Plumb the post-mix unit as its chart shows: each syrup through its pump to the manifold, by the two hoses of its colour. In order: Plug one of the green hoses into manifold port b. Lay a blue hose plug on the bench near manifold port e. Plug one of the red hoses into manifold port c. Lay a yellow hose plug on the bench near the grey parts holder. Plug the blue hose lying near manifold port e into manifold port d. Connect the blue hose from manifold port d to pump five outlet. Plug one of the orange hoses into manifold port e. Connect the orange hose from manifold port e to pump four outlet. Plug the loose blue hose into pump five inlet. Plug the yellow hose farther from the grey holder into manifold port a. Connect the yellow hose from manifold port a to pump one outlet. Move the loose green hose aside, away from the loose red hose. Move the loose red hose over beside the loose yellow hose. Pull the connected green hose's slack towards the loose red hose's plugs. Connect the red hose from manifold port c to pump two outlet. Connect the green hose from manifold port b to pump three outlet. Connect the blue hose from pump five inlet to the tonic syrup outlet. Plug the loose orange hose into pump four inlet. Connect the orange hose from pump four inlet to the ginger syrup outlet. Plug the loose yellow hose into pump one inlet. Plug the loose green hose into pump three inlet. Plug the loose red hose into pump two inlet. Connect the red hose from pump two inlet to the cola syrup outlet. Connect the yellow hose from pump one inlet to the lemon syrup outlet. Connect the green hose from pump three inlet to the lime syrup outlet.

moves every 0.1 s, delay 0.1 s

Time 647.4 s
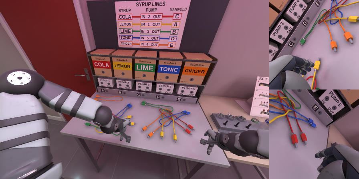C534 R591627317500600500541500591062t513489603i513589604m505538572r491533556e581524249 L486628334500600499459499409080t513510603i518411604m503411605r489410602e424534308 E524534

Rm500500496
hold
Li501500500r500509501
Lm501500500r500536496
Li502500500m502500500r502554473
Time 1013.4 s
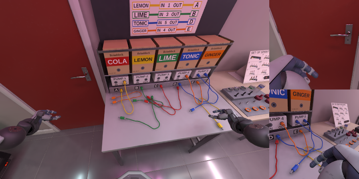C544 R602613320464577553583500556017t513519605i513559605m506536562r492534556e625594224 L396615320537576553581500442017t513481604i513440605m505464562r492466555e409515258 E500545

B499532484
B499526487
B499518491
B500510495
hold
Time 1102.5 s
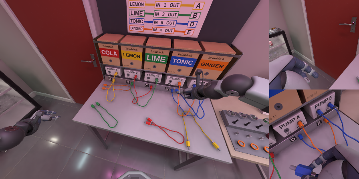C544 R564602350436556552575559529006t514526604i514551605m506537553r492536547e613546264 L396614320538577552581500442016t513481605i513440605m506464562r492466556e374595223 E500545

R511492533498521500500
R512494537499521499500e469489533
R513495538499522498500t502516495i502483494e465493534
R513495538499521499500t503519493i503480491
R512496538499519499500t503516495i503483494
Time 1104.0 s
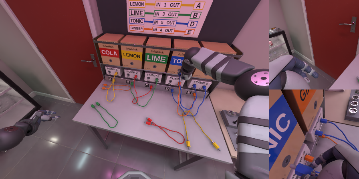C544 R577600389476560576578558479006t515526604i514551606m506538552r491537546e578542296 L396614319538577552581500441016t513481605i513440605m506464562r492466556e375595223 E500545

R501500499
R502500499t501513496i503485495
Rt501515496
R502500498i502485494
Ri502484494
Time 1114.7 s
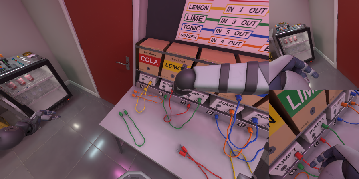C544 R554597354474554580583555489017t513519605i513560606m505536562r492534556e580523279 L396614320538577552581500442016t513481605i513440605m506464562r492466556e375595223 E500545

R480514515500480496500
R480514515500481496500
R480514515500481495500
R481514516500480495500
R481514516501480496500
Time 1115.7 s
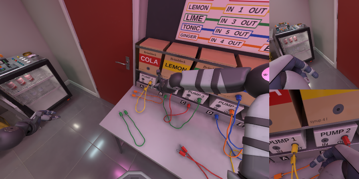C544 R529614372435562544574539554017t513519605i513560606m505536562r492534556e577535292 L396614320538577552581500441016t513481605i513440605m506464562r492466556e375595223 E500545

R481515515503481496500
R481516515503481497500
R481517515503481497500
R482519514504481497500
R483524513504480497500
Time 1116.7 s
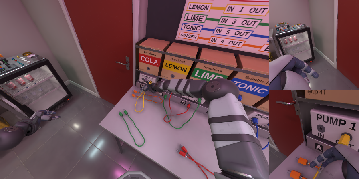C544 R511635385427568506530524592017t513519605i513560606m505536562r492534556e567557305 L396614319538577552581500442016t513481605i513440605m506464562r492466556e375595223 E500545

R501500498500500500500
hold
hold
R491503506
R481507512500501501500
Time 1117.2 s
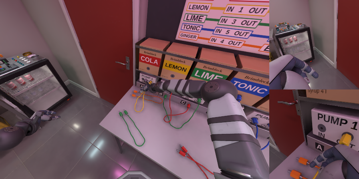C544 R511635386427568506530524592017t513519605i513560606m505536562r492533555e567558306 L396614319538577552581500441016t513481605i513440605m506464562r492466556e375595223 E500545

R475513515r499501500
R476519514500501501500
R485527508
R495531503500501500500
R501528501
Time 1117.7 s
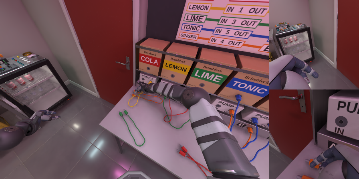C544 R500645392427568507531525592017t513519605i513560606m505536562r491534556e555570309 L396614320538577552581500442016t513481605i513440605m506464562r492466556e375595223 E500545

R502523500r501500500
R502518499r501499500
R501514498
R501511497
R501509497
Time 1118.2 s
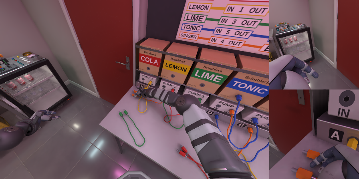C544 R500656393427568507532524592017t513519605i513560606m505536562r492534556e552581309 L396614319538577552581500441016t513481605i513440605m506464562r492466556e375595223 E500545

R501506498
hold
Ri499501500
hold
Rt500502500i499499500
Rt500506500i499496500
hold
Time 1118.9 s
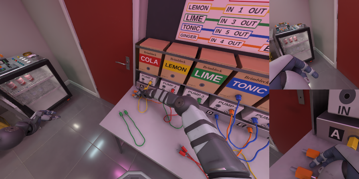C544 R500657393427568508532523592016t513519605i513558605m505536562r492533555e551582309 L396614320538577552581500442016t513481605i513440605m506464562r492466556e375595224 E500545

Rt500505500i500496500
Rt500505500i500496500
Rt500502500i500499500
Rt501514496i502487496m500500499r500500499
Rt502527489i504475489m500500497r500500497
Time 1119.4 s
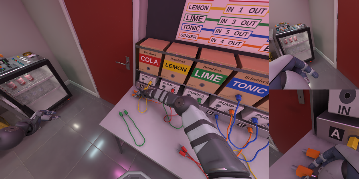C544 R500657393427568508532523592008t513525605i513554606m505536562r492533556e551582309 L396614320538577552581500441016t513481605i513440605m506464562r492466556e375595223 E500545

R500502497t504534483i506469483
R499497498m500500497
R497492498t503532484m500500497r500500498
R495486499r500500498
R495482500t503530486i506472486m500500497r500500498
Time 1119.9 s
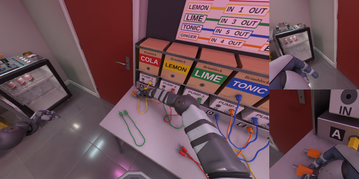C544 R499656392427568507532524592004t514527604i513552605m505537558r492534552e551581309 L396614319538577552581500442016t513481605i513440605m506464562r492466556e375595223 E500545

R496484500501500500500t502523491i504479491r500500498
R497488500t501515495i502486495m500500497r500500498
R499493499t501514496i502487496r500501498
Rm500500498r500501498
Rt502514496i502487496m500501498
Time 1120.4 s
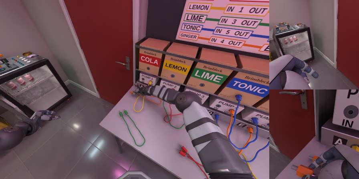C544 R497649393427568508532524592006t512526605i513552605m505537554r492534549e551576309 L396614319538577552581500442016t513481605i513440605m506464562r492466556e375595223 E500545

Rr500501499
Rt502513496i502488496
Rr500501499
Rt502512496r500501499
hold
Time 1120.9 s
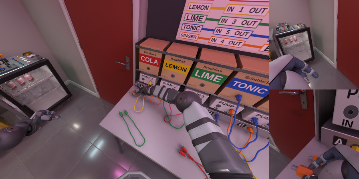C544 R497649393427568508532524592006t512526605i513552605m505538552r492535547e551576309 L396614319538577552581500441016t513481605i513440605m506464562r492466556e375595223 E500545

hold
Rt502515495i502486495
Rt502517495i503485495
hold
Rt502517494
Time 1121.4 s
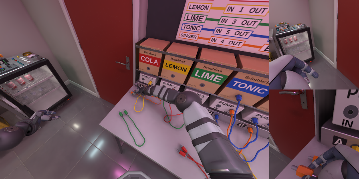C544 R497649393427568508532524592006t512526605i514552605m505538552r492536547e551576309 L396614319538577552581500442016t513481605i513440605m506464562r492466556e375595223 E500545

hold
Rt502515495i501485495
hold
Ri501486495
Rt503514496
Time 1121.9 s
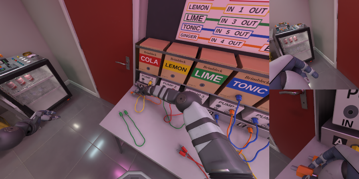C544 R497649393427568508532524592006t512527605i513552606m505538552r492536547e551576309 L396614319538577552581500442016t513481605i513440605m506464562r492466556e375595223 E500545

Rt503513496
Ri502487496
hold
hold
R493493495500502501500
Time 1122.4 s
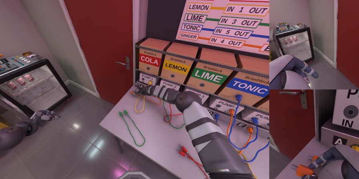C544 R497649393427568508532524592006t513526605i513552605m505538552r492536547e551576309 L396614319538577552581500441016t513481605i513440605m506464562r492466556e375595223 E500545

R484487491500503503500
R476481487501503504500
R473479484500504505500
R473476482499504505500t501512496i502488496
R476475482499503506500
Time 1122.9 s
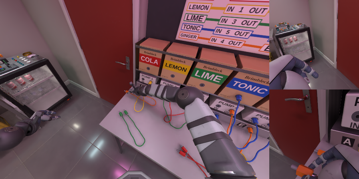C544 R487643388424564512535525590006t513526605i513552605m505538552r492536547e549569309 L396614319538577552581500441016t513481605i513440605m506464562r492466556e375595223 E500545

R478473481498503506500
R481473480496502507500t502514496i502487496
R483472478494502508500t502515495i502486495
R486472477494501508500t503516495i502485495
R486470477494501508500
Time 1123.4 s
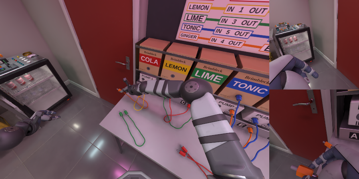C544 R474627377416553512536537586006t512526605i513552605m505538552r492536547e550559307 L396614319538577552581500441016t513481605i513440605m506464562r492466556e375595223 E500545

R487470478494501508500
R489469478495502508500
R491468478496503507500
R494466480499503507500t502514496i502486495e510485494
R496465481502504507500
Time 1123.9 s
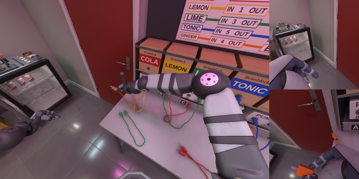C544 R468612367410543511533548581006t512527605i513552605m505538552r492536547e554548304 L396614319538577552581500441016t513481605i513440605m506464562r492466556e375595223 E500545

R500464483504506507500
R502463485506506506500
R503462486508506505500
R504462487509507506500
R505462488510507506500
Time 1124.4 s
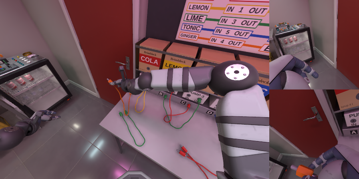C544 R467590358408529525536544582006t512526605i513552605m505538552r492536547e559539299 L396614319538577552581500441016t513481605i513440605m506464562r492466556e375595223 E500545

R505463488510507505500
R505462488510506505500
R505464488509506505500
R504471490507505505500
R503480493505503503500
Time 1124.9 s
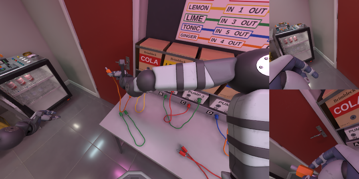C544 R469570353409515540542534584006t512526605i513552605m505538552r492536547e560529292 L396614320538577552581500441016t513481605i513440605m506464562r492466556e375595223 E500545

R502489496
R502496498501501500500
hold
hold
hold
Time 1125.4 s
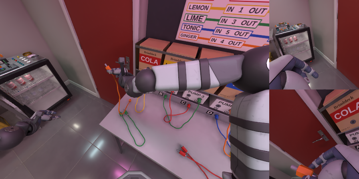C544 R470566352410512542544532584006t512526605i513552605m505538552r492536547e559526290 L396614320538577552581500442016t513481605i513440605m506464562r492466556e375595223 E500545

hold
hold
R501500499
hold
hold
hold
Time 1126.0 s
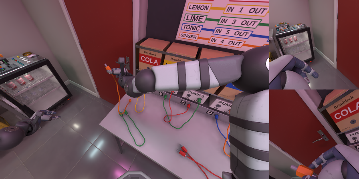C544 R470567352410512542544531584006t512526605i513552605m505538552r492536547e559526290 L396614320538577552581500441016t513481605i513440605m506464562r492466556e375595223 E500545

hold
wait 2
R503488495499501503500
R506476491497502506500t503514496i502487496
R508466488496503508500
R509461486495504509500
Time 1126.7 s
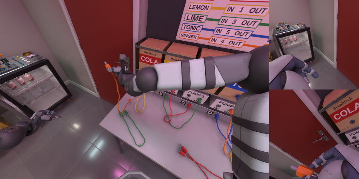C544 R471562350410509543544535583006t512526605i513552605m505538552r492536547e561524288 L396614319538577552581500441016t513481605i513440605m506464562r492466556e375595223 E500545

R509459485495505509500
R511459485494505509500t503513496i502487496e508488484
R514462483493505509500t503512496i502488496e512490484
R519465482492505509500
R525469479492504508500
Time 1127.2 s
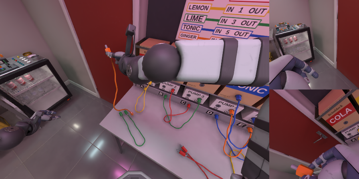C544 R476541343414499550543551575006t513526605i513552606m505538552r492536547e566517279 L396614320538577552581500441016t513481605i513440605m506464562r492466556e375595223 E500545

R530472478491504507500t501513496
R532477477490504506500t501515495i502486495
R534481477489504506500t502518494i503482493
R535483477489503506500t503521492i504480491
R533484478490503506500t503524491i504477490
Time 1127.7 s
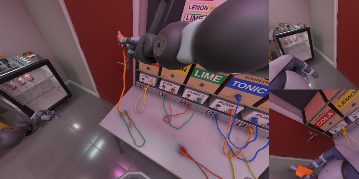C544 R491527332418497557540569560006t513526605i513552605m505538552r492536547e579514267 L396614320538577552581500441016t513481605i513440605m506464562r492466556e375595224 E500545

R527487482492502505500t504528488i504474487
R518491487495502504500t506531485i502471484
R509495493497501502500t508530486i503472485
Rt508522491i503479491
Rt507514495i501486495
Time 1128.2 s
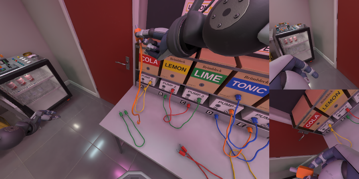C544 R503521324420498560536579550005t510527604i514551605m505538552r492536547e588516261 L396614320538577552581500441016t513481605i513440605m506464562r492466556e374595224 E500545

Rt506514496i502488496
Rt504514496i502488496
Rt502513496i502488496
R503499498t501514496
R503499499
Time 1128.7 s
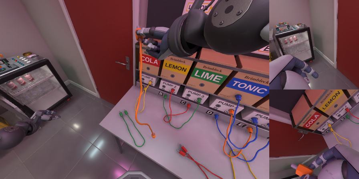C544 R503521324420498560536579550006t515526605i513552605m505538552r492536547e588516260 L396614320538577552581500441016t513481605i513440605m506464562r492466556e375595224 E500545

Rt501515495i502486495
hold
hold
hold
hold
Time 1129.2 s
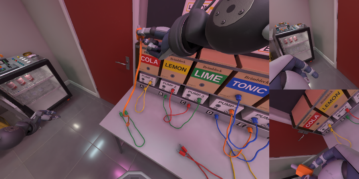C544 R503521324420498560536579550006t514526605i513552605m505538552r492536547e588516260 L396614320538577552581500441016t513481605i513440605m506464562r492466556e375595224 E500545

hold
hold
hold
hold
hold
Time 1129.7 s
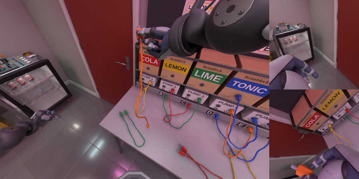C544 R503521324420498560536579550006t513526605i513552605m505538552r492536547e588516260 L396614320538577552581500441016t513481605i513440605m506464562r492466556e374595224 E500545

hold
hold
hold
hold
hold
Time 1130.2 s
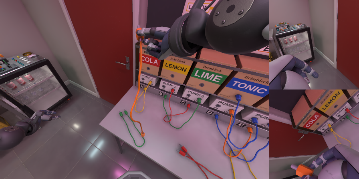C544 R503521324420498560536579550006t513526605i513552605m505538552r492536547e588516260 L396614320538577552581500441016t513481605i513440605m506464562r492466556e375595224 E500545

hold
hold
hold
Rt502516495i503485495
hold
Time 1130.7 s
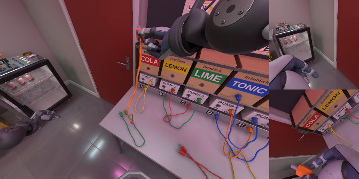C544 R503521324420498560536579550006t513526605i513552605m505538552r492536547e588516260 L396614320538577552581500441016t513481605i513440605m506464562r492466556e375595224 E500545

hold
hold
hold
Rt503514496i501486495
hold
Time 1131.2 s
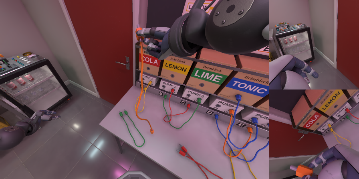C544 R503521324420498560536579550006t512526605i514552606m505538552r492536547e588516260 L396614320538577552581500441016t513481605i513440605m506464562r492466556e374595224 E500545

hold
hold
Rt503513496i501487495
hold
Ri502488496
